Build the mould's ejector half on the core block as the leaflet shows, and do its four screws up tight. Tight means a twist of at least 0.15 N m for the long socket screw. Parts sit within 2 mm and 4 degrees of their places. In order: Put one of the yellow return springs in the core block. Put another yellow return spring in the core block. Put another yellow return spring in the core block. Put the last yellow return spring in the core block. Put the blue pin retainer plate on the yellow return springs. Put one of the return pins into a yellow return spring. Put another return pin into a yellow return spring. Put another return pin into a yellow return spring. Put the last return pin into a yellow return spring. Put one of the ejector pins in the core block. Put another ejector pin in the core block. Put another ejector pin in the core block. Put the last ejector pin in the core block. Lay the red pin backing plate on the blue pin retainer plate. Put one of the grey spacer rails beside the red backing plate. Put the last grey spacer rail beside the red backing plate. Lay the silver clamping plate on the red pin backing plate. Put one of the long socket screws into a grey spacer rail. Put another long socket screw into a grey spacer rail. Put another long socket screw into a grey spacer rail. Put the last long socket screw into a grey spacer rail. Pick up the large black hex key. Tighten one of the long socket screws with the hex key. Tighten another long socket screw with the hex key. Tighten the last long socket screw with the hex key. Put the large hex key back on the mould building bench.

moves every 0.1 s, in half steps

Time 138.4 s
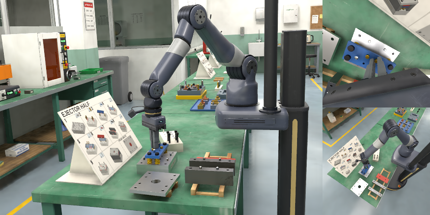C513 R488617594500600500449500586011e531494626

hold
R500498502
hold
hold
hold
R500474502
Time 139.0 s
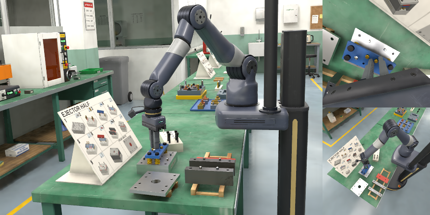C513 R488617594500600500449500586017e531494626

R502452510500500500505
R506454544
R510468580
R513482600
R512492606
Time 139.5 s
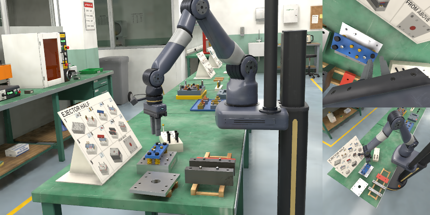C513 R489608611500600500449500586022e535484636

R513498608
R513500610500500500503
R513500610
R513500608500500500494
R513500608
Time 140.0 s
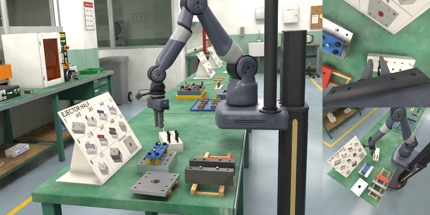C513 R492608638500600499449501586021e535479652

R513498610
R515498609
R515500607502500500500
R512502606
R511506598
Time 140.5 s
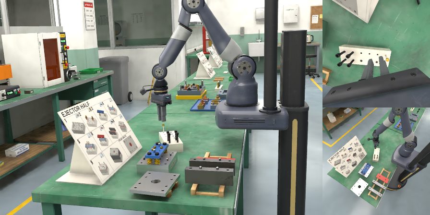C513 R495609670500600499449501586019e536476668

R508518570
R505528538
R501522514
R501508504
hold
hold
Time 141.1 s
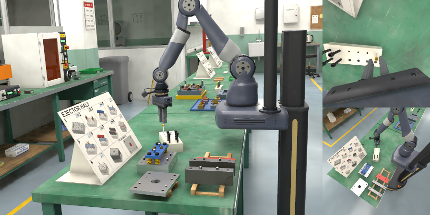C513 R496613677500600500449500586019e533479674

hold
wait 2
R502506501
R502514501
R502516501
R500514502
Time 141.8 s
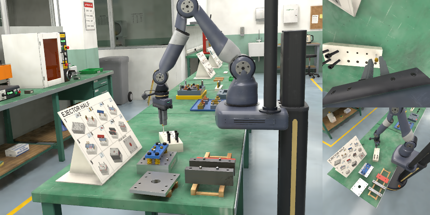C513 R496616677500600500449500586019e531481674

hold
hold
R502500500500500500481
hold
hold
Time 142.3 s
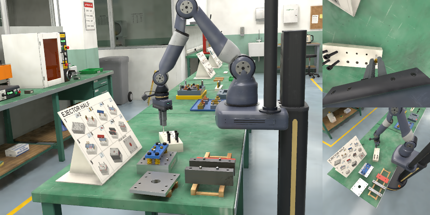C513 R496617677500600500449500586010e530481674

hold
hold
hold
R500474502
R500444502
R502418501
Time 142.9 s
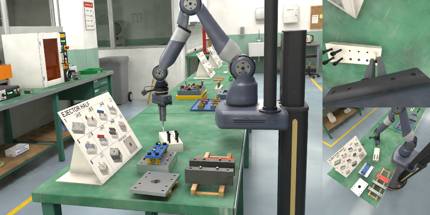C513 R496609678500600500449500586010e534478674

R501404496
R500414467
R499438433
R495466407
R494486395
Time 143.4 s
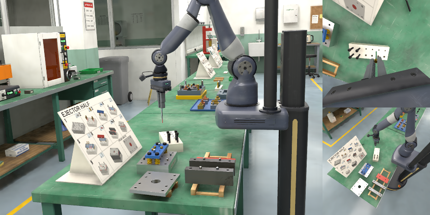C513 R495592662500600500449499586010e549469666

R497496390
R497498390498502500500
R497498390
R497496390
R494496388
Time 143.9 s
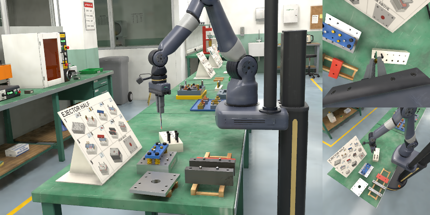C513 R494591631500600500450500587010e548470653

R495496390
R495496390
R497496390
R497496390
R495498390
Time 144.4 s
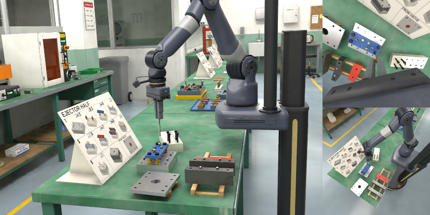C513 R493590600500600500450500587010e546475639

R497508398
R498522412
R498536447
R500540484
R502526501
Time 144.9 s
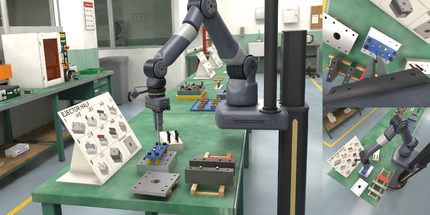C513 R493598585500600500450500587010e541484627

hold
hold
R500498502
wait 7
R502502501
R503504503
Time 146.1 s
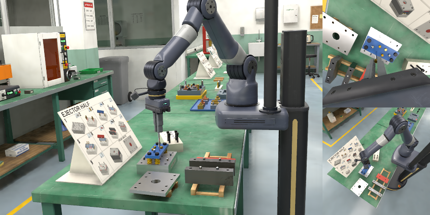C513 R493599585500600499450500587010e541485627

R503506503
R500506502
R500506502
R502504501
R502502501
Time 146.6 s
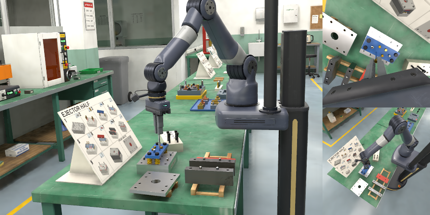C513 R493600585500600499450500587010e540485626

hold
hold
R500516502
R502534501
R502548501
R502552501
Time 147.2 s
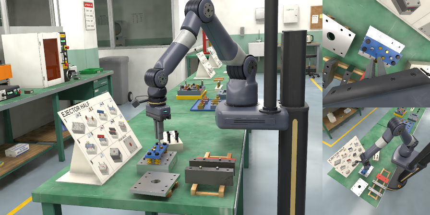C513 R493607585500600500450500587010e538489624

R500548502
R500542502
R502530501
R502516501
hold
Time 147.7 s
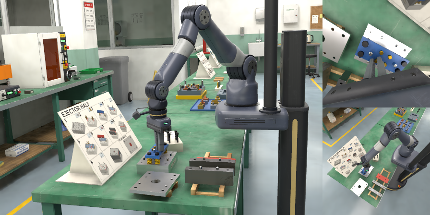C513 R493617585500600499450500587010e534494621

hold
R502500501500500500515
R502500501500500500508
hold
hold
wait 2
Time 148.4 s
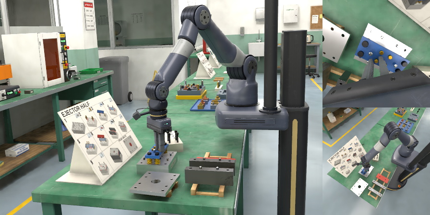C513 R493618585500600499450500587018e534494621

R500476502500504500540
R506456501500508500540
R532458497500518500540
R560472492500530500539
R584490491500536500500
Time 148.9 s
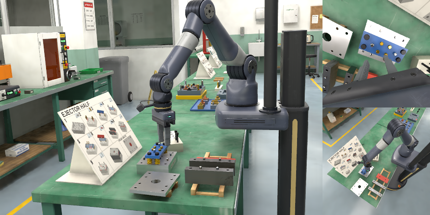C513 R499610584500600500462500593049e540488622

R598502487500538500500
R602508488500536500500
R602510488500536500500
R602510488500538500500
R602512486500538500500
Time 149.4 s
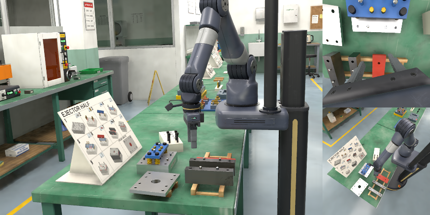C513 R526612581499600500497500600070e553483618

R596514488500536500500
R584518491500534498500
R554526494498528499500
R526528498498518500500
R509518502500510500500
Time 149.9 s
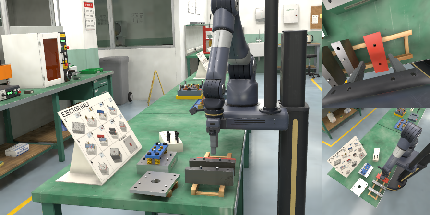C513 R545618578499600500525501597070e561484611

hold
hold
hold
hold
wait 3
R501516504500498500500
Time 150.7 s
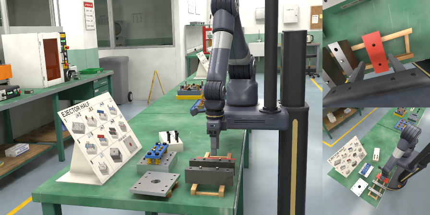C513 R545619578499600500526500597070e561484611

R501534506
R501542506
R501540504
R500534502
R500526502
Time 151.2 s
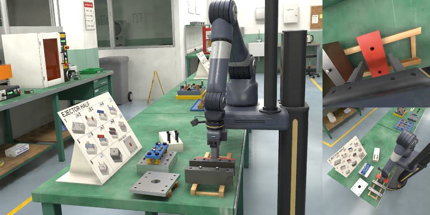C513 R545629579499600500525500597070e558492605

R500512502
hold
hold
R500498502500500500460
R500500502500500500460
R500500500500500500460
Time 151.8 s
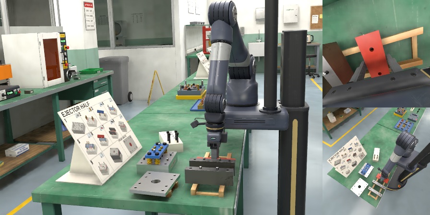C513 R545631579499600500525500597056e557493604

R500498500500500500460
R500498502500500500490
R500498502500500500490
R500498502500498500490
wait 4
R500480502500506500500
R500462502500516500500
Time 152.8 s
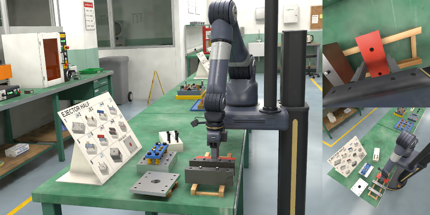C513 R545629579499600500528500596056e558492604

R500442500498526500500
R498428500500532500500
R494428501500536500500
R484440502500538500500
R468458503500538500500
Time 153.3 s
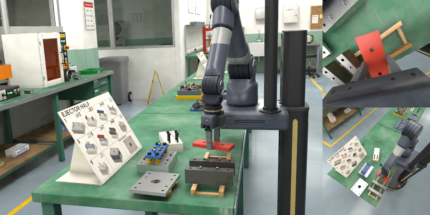C513 R543614579500600500555500584056e562481614

R450474506500538500500
R440484508500538500500
R434488507498538500500
R434488507499536502500
R434488507500538502500
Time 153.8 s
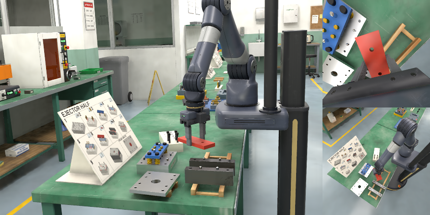C513 R527611580500600500581500559056e554482618

R433490505500538500500
R434490507500536500500
R432490508500538502500
R432488508500538502500
R434488507500538500500
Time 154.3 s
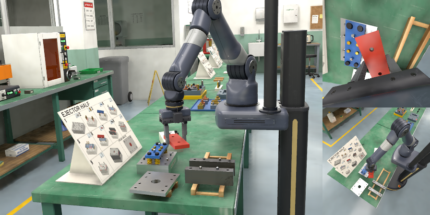C513 R508609582500600501597500526056e545485621

R434488507498538500500
R433490505499538502500
R436490507500536502500
R446498506500536500500
R456508504500536500500
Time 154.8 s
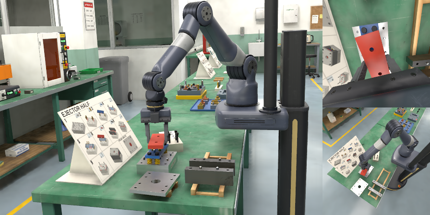C513 R491608583500600500600500491056e536491623

R474516504500528502500
R490516502500518502500
R499506502
R502498501
hold
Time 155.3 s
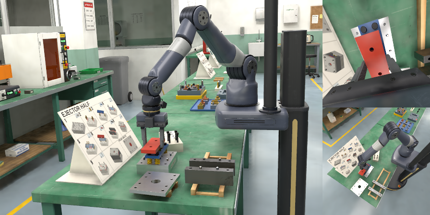C513 R487613583500600501597500475056e533495622

hold
hold
hold
hold
R502492501
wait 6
R507494511
R511494522500502500500
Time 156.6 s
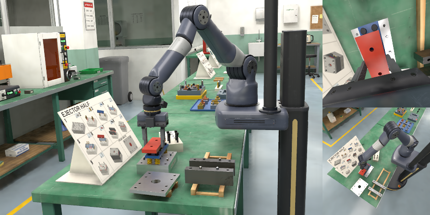C513 R488613585500600501597500476056e533494622

R512492526
R512494524
R510496518
R507498511
R503500505
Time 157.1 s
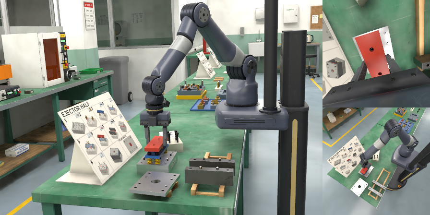C513 R490613589500600501597500475056e534492624

R503502503
R502500501
R502498501
hold
R500496502
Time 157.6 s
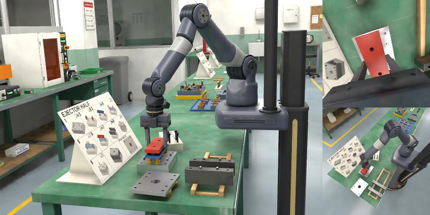C513 R490615589500600501597500475056e534493624

hold
hold
R502500501
R502504501
R502506501
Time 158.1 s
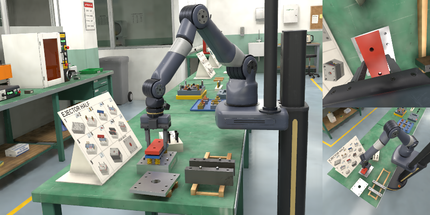C513 R490616589500600501597500475056e533494623

R500502502
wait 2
R502494501
hold
R502498501500500500514
R502498501500500500509
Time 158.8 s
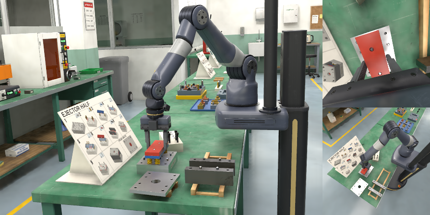C513 R490617589500600501597500475062e533494623

R502500501
hold
hold
hold
R502478501498498500500
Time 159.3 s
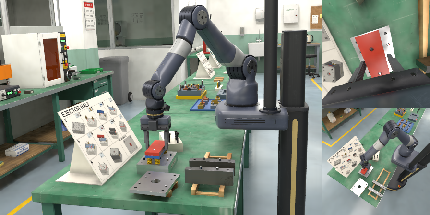C513 R490617589500600501597500475065e532494623

R502460501498494500477
R509456496500484500500
R520464489502472500500
R534474480500466500500
R544486475500464500500
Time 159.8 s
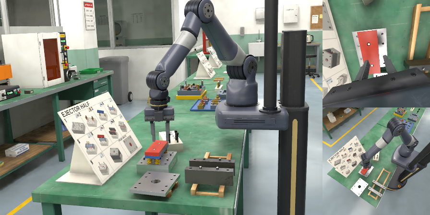C513 R495608586500600500600500497042e538488624

R549492472500464500500
R550494470500464500500
R550494470500464498500
R550494470500464498500
R550494470500466500500
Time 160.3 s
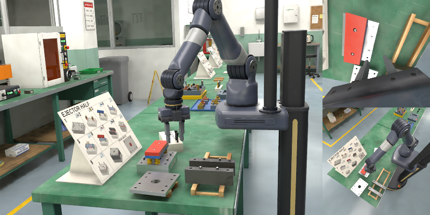C513 R509606577500600501595500531042e546486620

R550494470500466500500
R548494470500464500500
R548494470498464500500
R551494472498464499500
R553494471500464498500
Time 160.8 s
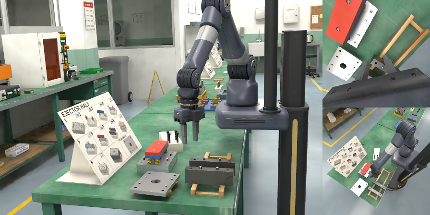C513 R523605569500600500579500561042e553484616

R550494470500466500500
R550494468500466500500
R550494470500464500500
R548494470500464498500
R548496470500464498500
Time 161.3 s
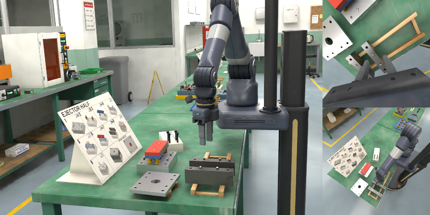C513 R536604560500600500554500584042e561483612

R547498473500464500500
R540504478500466500500
R531512483500468500500
R518518490500474498500
R509518496500482498500
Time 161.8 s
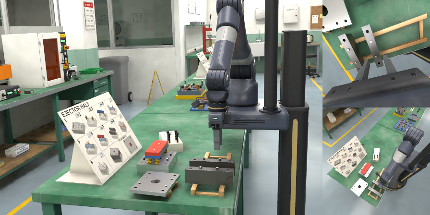C513 R545607555500600500528500596042e565485608

R502512500
R500502502498498500500
hold
R500498502
hold
hold
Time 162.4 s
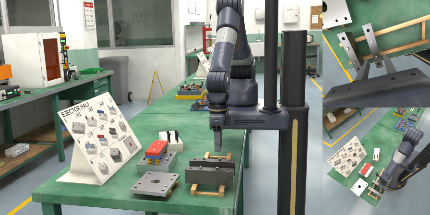C513 R545608555500600500526500597042e565486607

hold
R499500502
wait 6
R483512506
R467528510
R473540506
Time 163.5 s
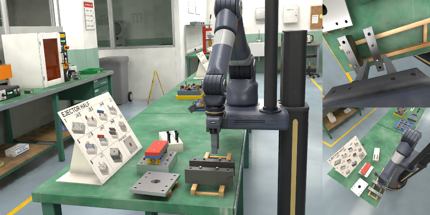C513 R541611555500600500526500597042e562488606

R489544505
R497540503
R499530502
R500514502
hold
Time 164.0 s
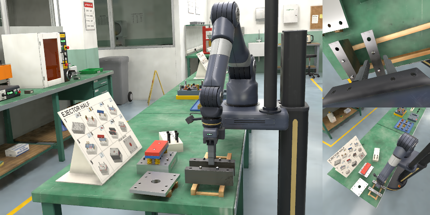C513 R539620556500600500526500597042e560494602

hold
R500500502500500500460
R500500502500500500460
R500500502500500500460
R500498502
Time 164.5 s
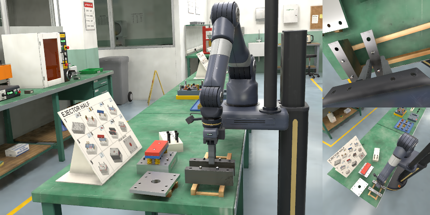C513 R539620556500600500526500597028e560494602

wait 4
R500492502
R500486502
R500476502500506500500
R500464500500510500500
R500450498498516500500
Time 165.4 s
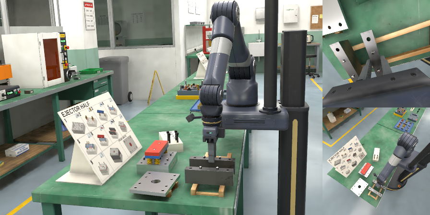C513 R539618556500600500529500596028e560492603

R500432498498522500500
R499428502500524500500
R495434503500526502500
R488450509500526502500
R478460513498526500500
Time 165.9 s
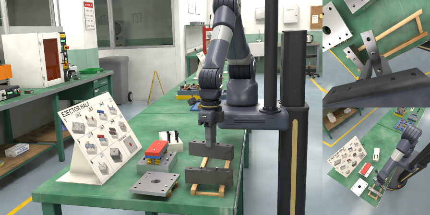C513 R538604556499600500551500586028e563485610

R466472522500526500500
R453480529500528500500
R443484536500532500500
R437484539500536500500
R436484542500536502500
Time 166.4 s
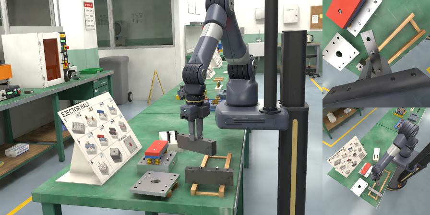C513 R524601564500600500574500567028e556483615

R434486542500536502500
R434486542498536500500
R432484543498538500500
R432484543500538500500
R434486542500538502500
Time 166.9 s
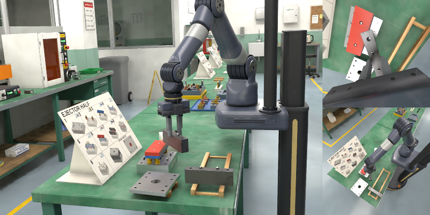C513 R506600576500600500593500537028e547484621

R434486542500538502500
R434484542500538500500
R434484542500536500500
R435484540500536500500
R443486536500534502500
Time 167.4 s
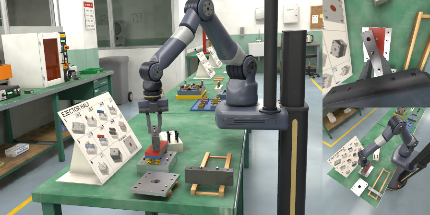C513 R487599587501600501600499502028e538487627

R450488532500530502500
R463496525500526500500
R475502516498524500500
R488508509500518502500
R497508507500512502500
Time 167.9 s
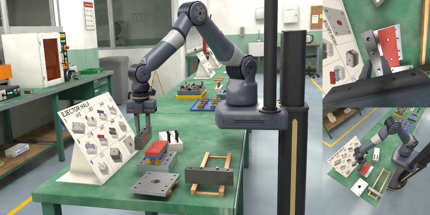C513 R477601592500600500598500479028e532491629

R500508502500506500500
R502508501
R502516501
R502522501
R502518501
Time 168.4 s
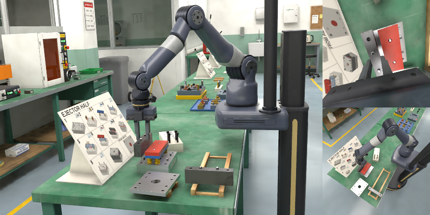C513 R477608593500600501597500475028e529494628

R505508503
R502496501
hold
R502488501
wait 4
R504486501
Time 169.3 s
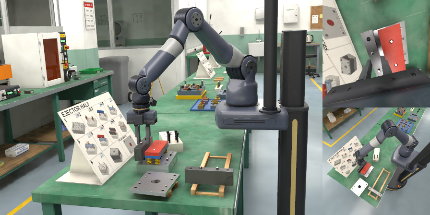C513 R477612593500600501597500475028e528496627

hold
hold
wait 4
R508490500
R512494499
R510496500
